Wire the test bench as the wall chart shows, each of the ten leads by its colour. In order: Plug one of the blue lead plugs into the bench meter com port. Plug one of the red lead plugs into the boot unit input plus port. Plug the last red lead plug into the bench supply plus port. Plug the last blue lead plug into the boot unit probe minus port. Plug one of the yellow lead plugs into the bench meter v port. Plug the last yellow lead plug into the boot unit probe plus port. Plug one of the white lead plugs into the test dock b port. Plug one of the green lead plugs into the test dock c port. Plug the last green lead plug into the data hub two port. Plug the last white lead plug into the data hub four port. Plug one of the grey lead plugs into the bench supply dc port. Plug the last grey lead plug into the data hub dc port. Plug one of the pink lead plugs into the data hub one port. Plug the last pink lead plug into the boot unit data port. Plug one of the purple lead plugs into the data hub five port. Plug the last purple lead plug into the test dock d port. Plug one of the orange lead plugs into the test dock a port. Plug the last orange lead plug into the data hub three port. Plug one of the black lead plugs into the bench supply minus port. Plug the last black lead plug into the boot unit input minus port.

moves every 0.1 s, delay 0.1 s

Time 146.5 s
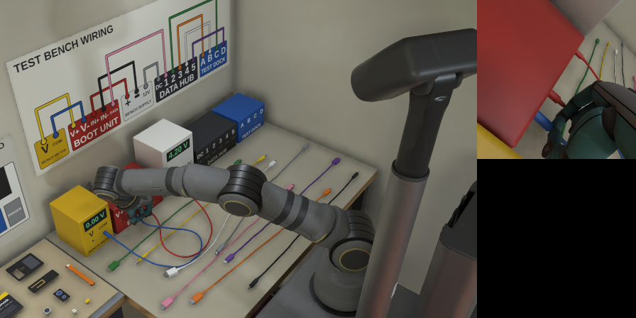C537 R445743500489599496564510576000t513534590i516546592m506537553e508679457

R490500507500500501500
hold
hold
R497500503500498500500
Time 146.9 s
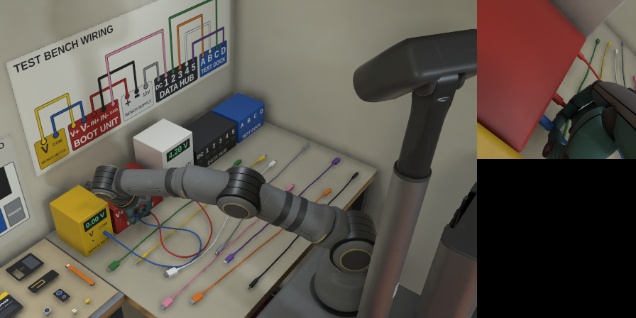C537 R444743501489599496564510576000t513535590i515546592m506537553e508681458

R500500502500495501500
R503500501500494500500
R505500501500493500500
hold
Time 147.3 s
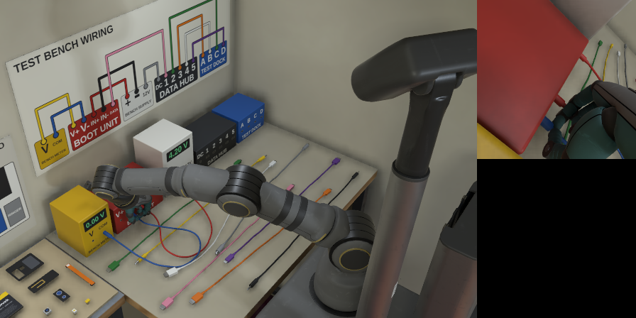C537 R444743501488599496561511578000t513535590i516546592m506537553e509678457

R503499500
hold
hold
hold
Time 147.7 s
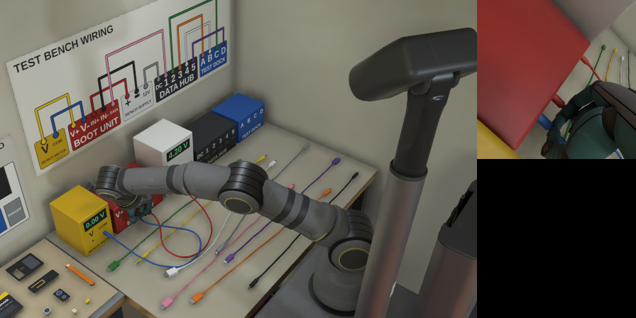C537 R445743501488599496558510581000t514534590i516546592m506537553e510676457

Ri504483488
Rt502512492i503488492m500500502
Rt501502497i501498497m500500505
Rt500494500i499505500m500499508
Rt500493500i499506500
Rt500493501i499506501
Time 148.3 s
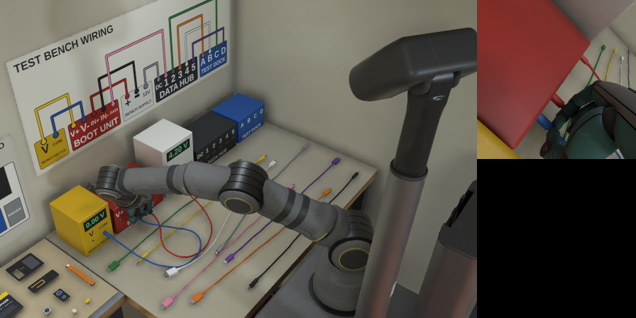C537 R445743501489599496558510581000t515533590i516547591m506537558e510676457

Rt500497500i500502500m500500502
R501500501
Rt500501500
R502498501
R502494500
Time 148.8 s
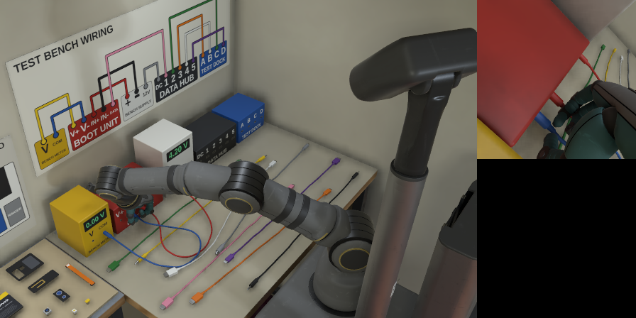C537 R445743501489599496558510580003t515528590i515551591m506536562e510676456

R505485497500499500500
R507477494500497500500
R511475489500488500500
R515479484500477499500
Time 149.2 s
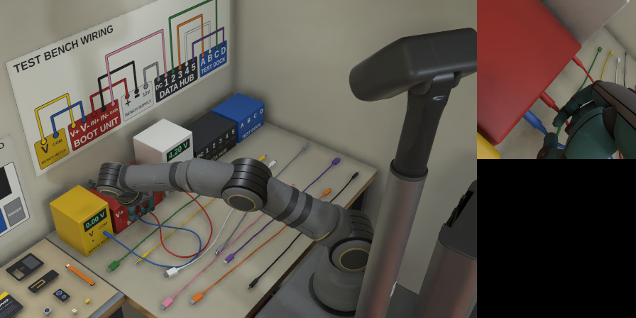C537 R447738499489599495556510582003t515528590i515551591m506536562e513672455

R517485480501467499500
R518490477501460499500
R516494477501456499500
R514497478501455499500
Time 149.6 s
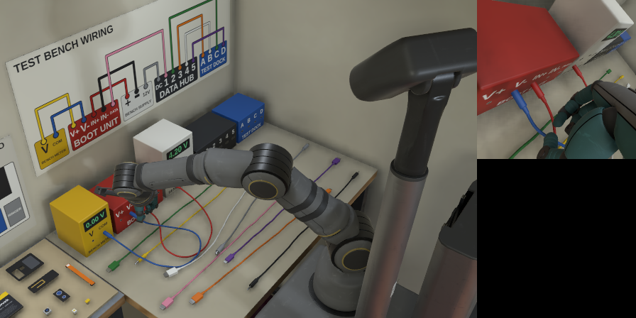C537 R451734494491599493528509596003t515528590i515551591m506536562e521662451

R512500480501454499500
R510502482501454500500
R507504483501454500500
R504506485502454500500
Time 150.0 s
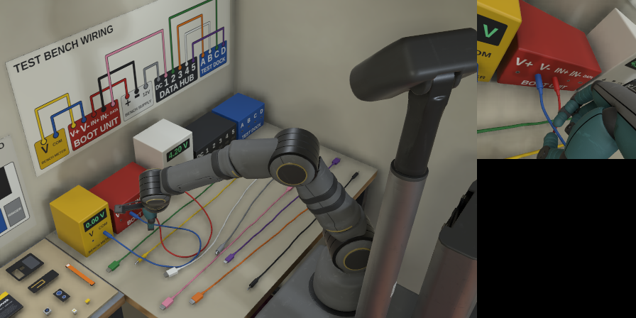C537 R455734487496600491474508596003t515528590i515551591m506536562e535651451

R502508487502455500500
R500510490501456501500
R498510492501460501500
R497508495501466501500
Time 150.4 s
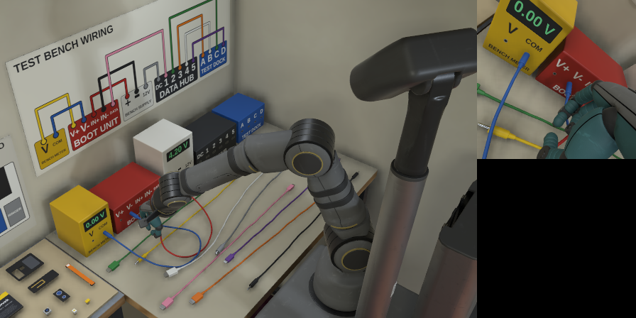C537 R455737483500600492433506574003t515528590i515551591m506536562e540648454

R498506497501477501500
R499503499
hold
hold
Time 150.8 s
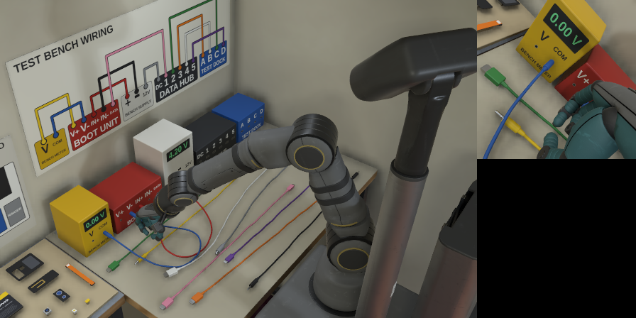C537 R455739482501600493420505559003t515528590i515551591m506536562e541648456

hold
hold
R499506499t500498500i500502500
R497514497
R494523495
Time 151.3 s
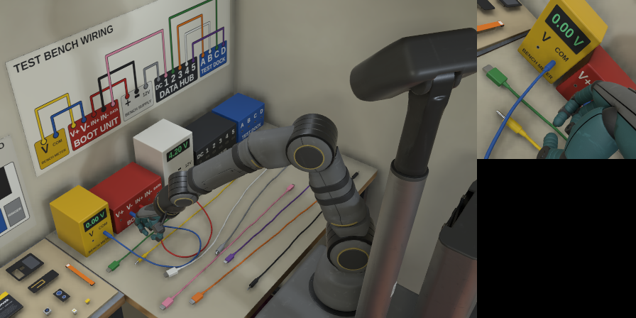C537 R455740482501600493420505559005t515527590i515553591m506536562e540648456

R493529494
R494529495
R496525497
R498519499
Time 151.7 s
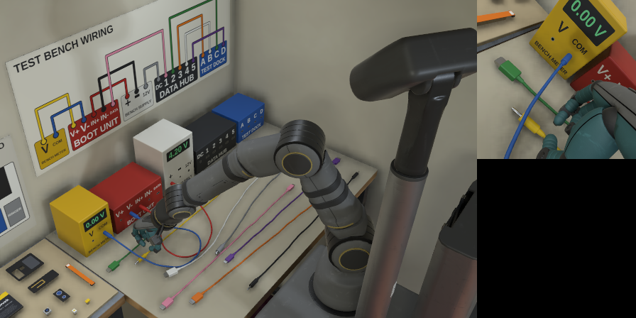C537 R453749480501600493420505559006t515526590i515553591m506536562e534651454

R499514500
R500509500
hold
hold
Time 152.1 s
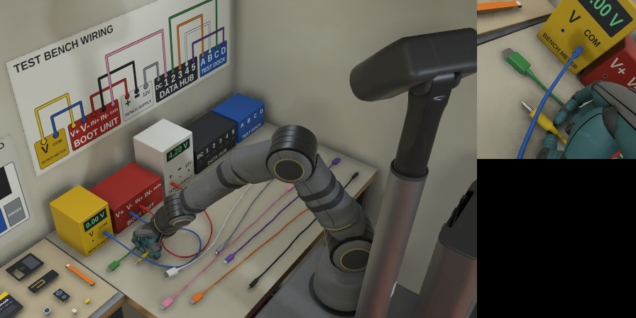C537 R452752480501600493420505559006t515526590i515553591m506536562e532653453

Ri499500501
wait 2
Rt500503500i500498500
Rt500505500i501495500
Rt500504500
Rt500503500i500496500
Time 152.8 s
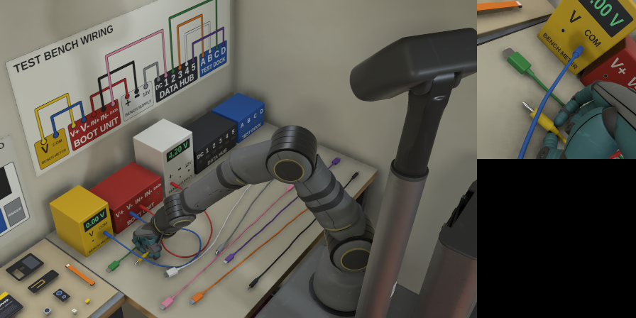C537 R452752480501600493420505559002t515529590i515550591m506536562e532653453

Rt500502500i500496501
Rt500502500i500496501
Rt500501500i500500501
Rt501505497i501495497m500500499
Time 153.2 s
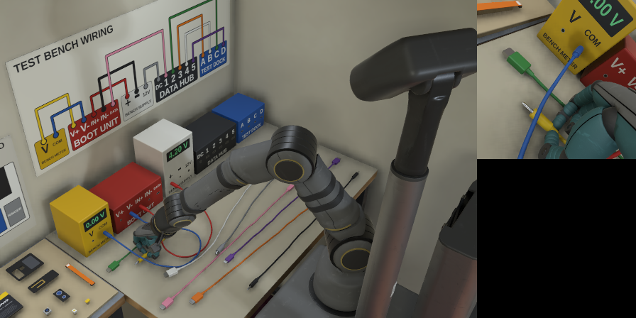C537 R452752480501600493420505559000t515531591i515547592m506536562e532653453

Rt501511492i502490492m500500497
Rt503517489i504484489
Rt502516490i503485490m500500497
Ri502486491m500500497
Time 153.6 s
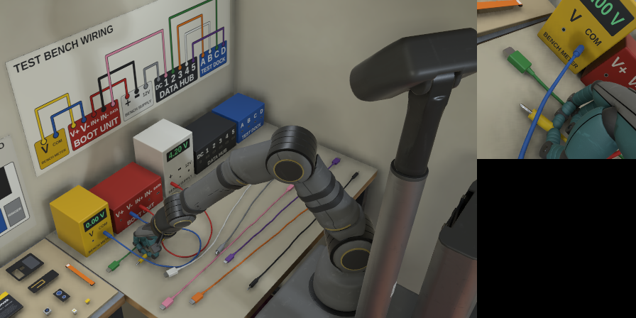C537 R452752480501600493420505559000t515533589i516545590m506536560e532653453

hold
Ri503486491m500500497
R501500502
R502499504
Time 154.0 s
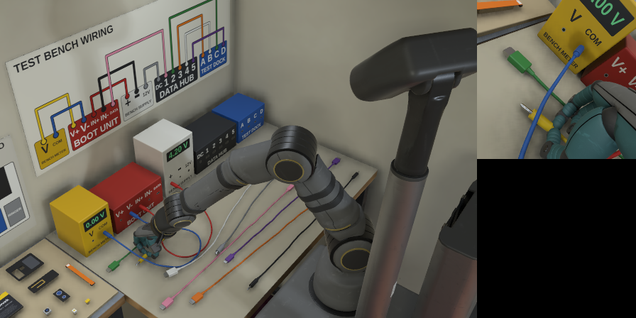C537 R452752480501600493420505559000t515533589i516545590m506536556e532653453

R504497507t503516490i503485490m500500498
R508491511
R511484514499501500500
R515477516499506499500m500501499
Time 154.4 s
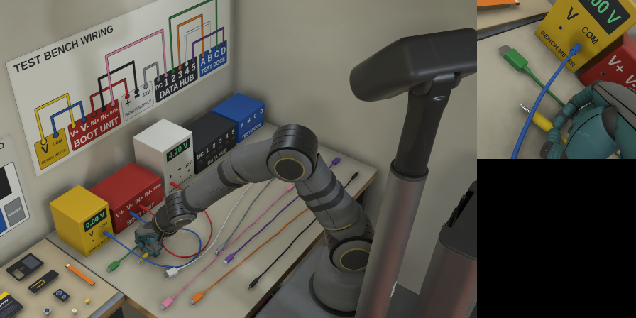C537 R454751482501600493420505559000t515533589i516544591m506536554e534652455

R519472518499513499500
R525471519498523498500
R530472520497532498500
R533475522497539498500
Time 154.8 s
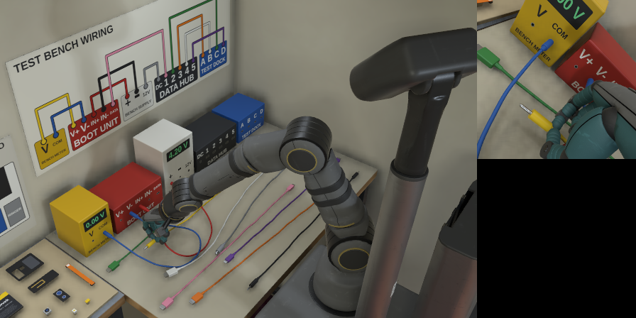C537 R460743487501600491429507570000t515533589i516544591m506537553e541648455

R533477524496542498500
R532480526496544498500
R530482527496544499500
R529485529496544499500
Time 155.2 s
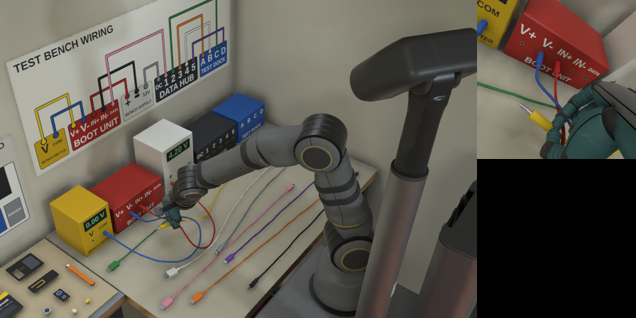C537 R468737493498599488460511591000t515533589i516544591m506537553e545646454

R527487530496544499500
R526491531496544500500
R524493532496544500500
R522496533496544501500
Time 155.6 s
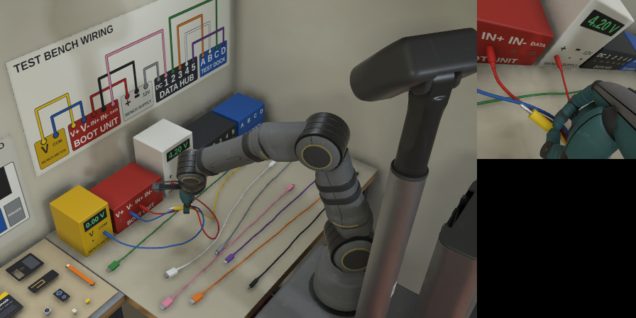C537 R477733503491599485511516598000t515533589i516544591m506537553e544647455

R520499534497543501500
R516501531497538501500
R513502527498531501500
R509501518499521501500
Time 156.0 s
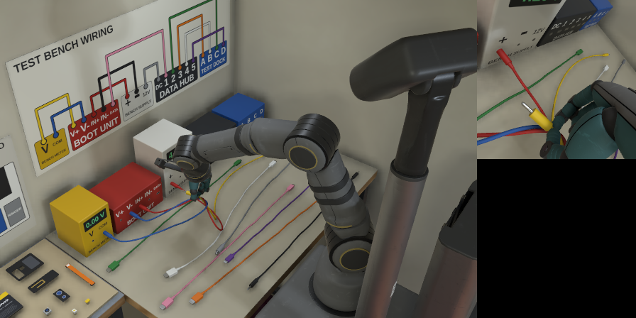C537 R482732511485598487547519586000t515533589i516544591m506537553e540648456

hold
hold
hold
hold
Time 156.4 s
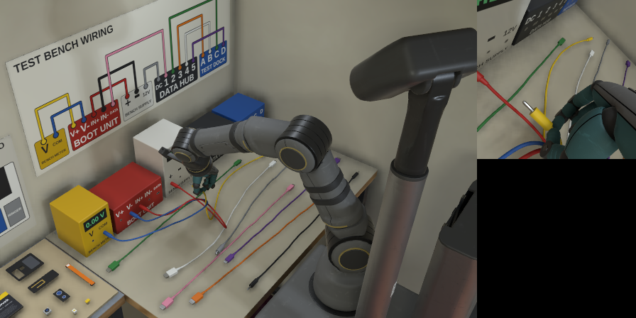C537 R484733516482598489562520576000t515533589i516544591m506537553e537650458

R500500501
hold
hold
B492501500
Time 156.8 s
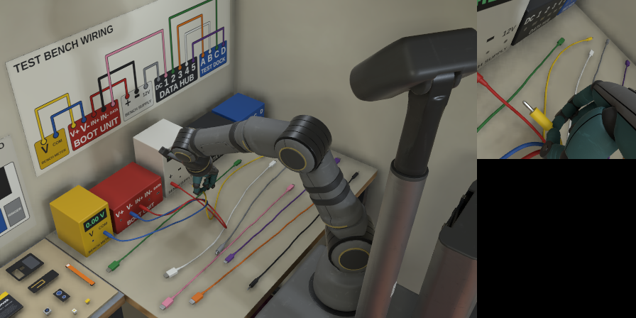C537 R484733516482598489562520576000t515533589i516544591m506537553e537650458

B478502501
B466502501
B466502501
B477501501
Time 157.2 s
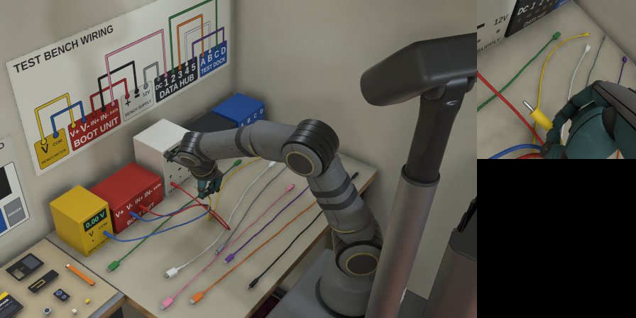C537 R491733509482598489562520576000t515533589i516544591m506537553e545650451

B491504500
R498501503499500500500 B500513500
B501527500
B500540500
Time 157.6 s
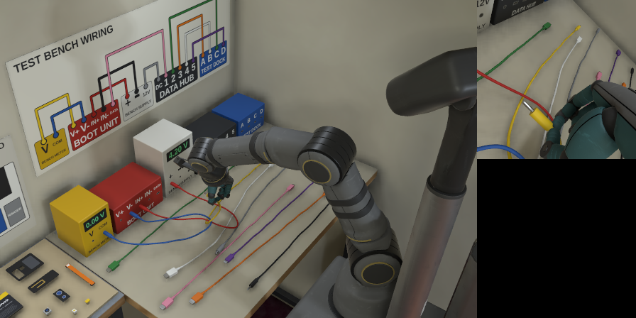C537 R492733505481598488562521576000t515533589i516544591m506537553e544650445

B500551500
R499500499 B500559500
B500565500
B500569500
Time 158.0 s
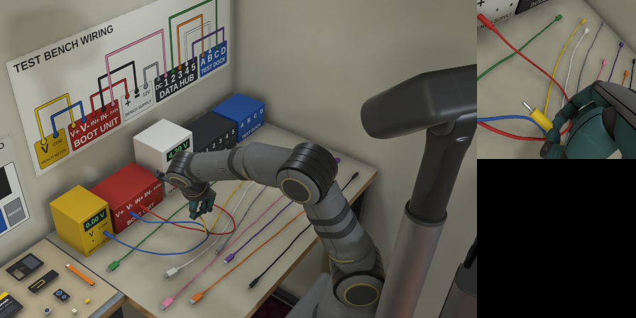C537 R479733488481598488562521576000t515533589i516544591m506537553e530650427

B500569500
B500565500
B500558500
B500549500
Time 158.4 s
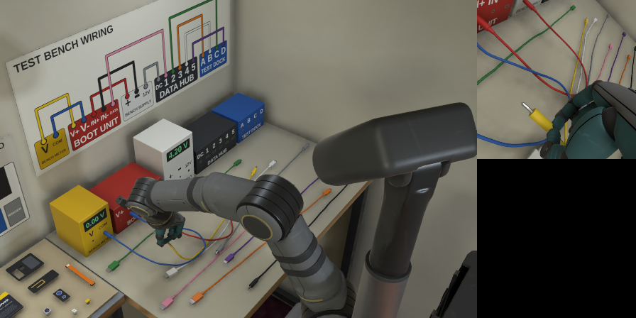C537 R465733468481598488562521576000t515533589i516544591m506537553e518650411

B500538500
B500525500
hold
hold
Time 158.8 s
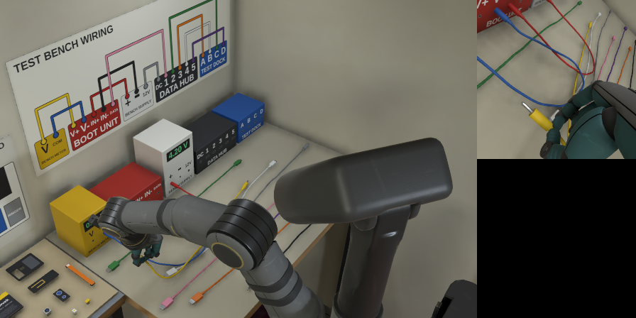C537 R454733455482598489562521576000t515533589i516544591m506537553e508650397

hold
hold
hold
hold
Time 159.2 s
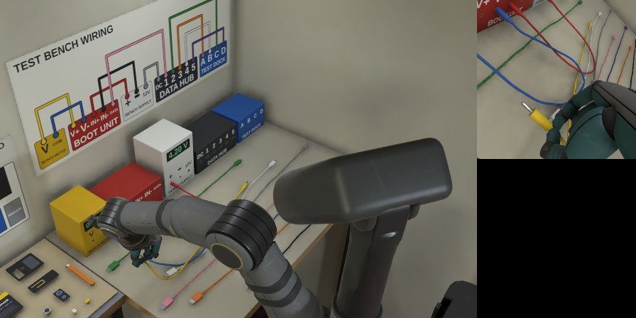C537 R455733455481598488562521576000t515533589i516544591m506537553e508650398

hold
R486502511
R471505522
R459511531
R456517533
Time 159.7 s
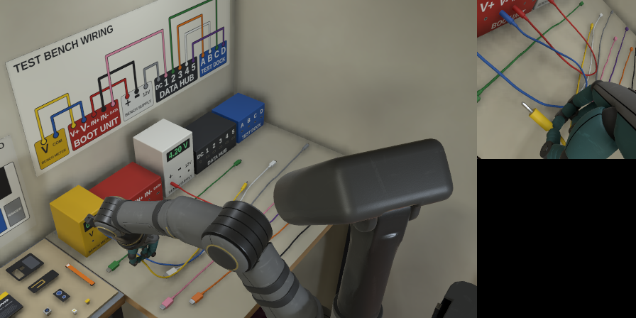C537 R450733459482598488562521576000t515533589i516544591m506537553e501654400

R468515525
R481510515
hold
hold
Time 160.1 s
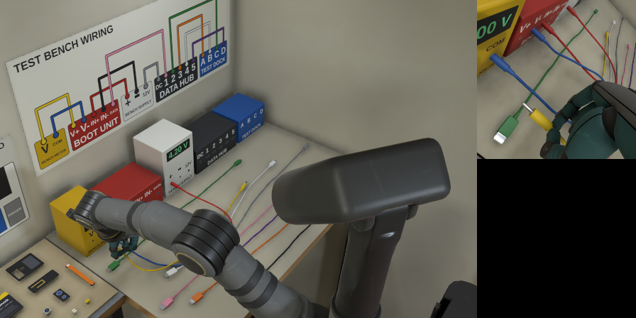C537 R440737466482598488562521576000t515533589i516544591m506537553e493661404

hold
R500500501
hold
R496503503
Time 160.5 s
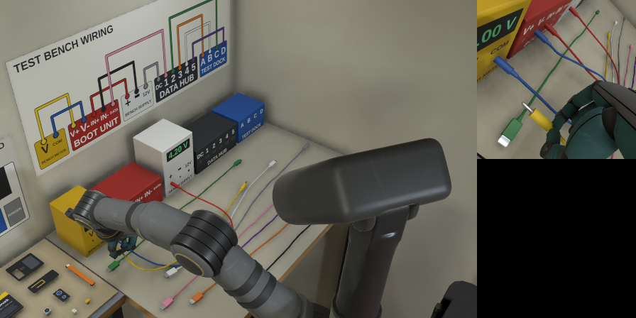C537 R440738466481598488562521576000t515533589i516544591m506537553e493662404

R490507508500499500500
R482512513
R475517519500498500500
R474516519
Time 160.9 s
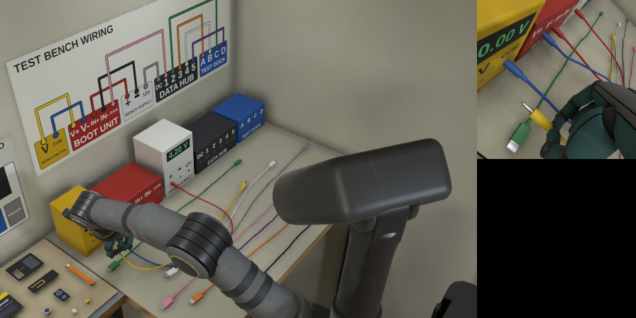C537 R437740468482598488561521576000t515533589i516544591m506537553e491664406

R478512517
R485506512
R489502509
R492501506
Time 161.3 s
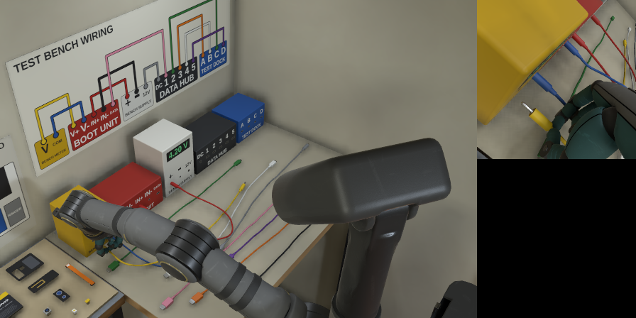C537 R430743473482598488560521577000t515533589i516544591m506537553e486673411

R494500505
R496500504
R496499504
R495499504
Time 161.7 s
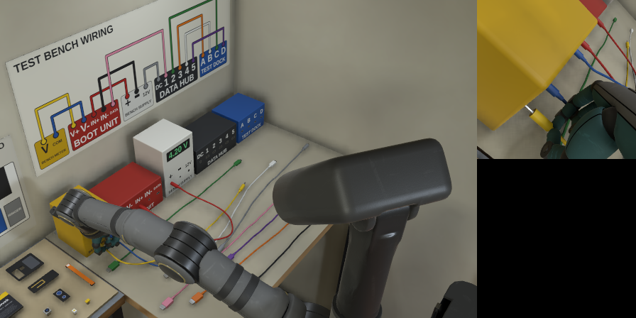C537 R428744474482598488561521577000t514533589i516544591m506537553e485676412

R495499505
R495499505
R495499504
Rt505517490i504484488m500500499
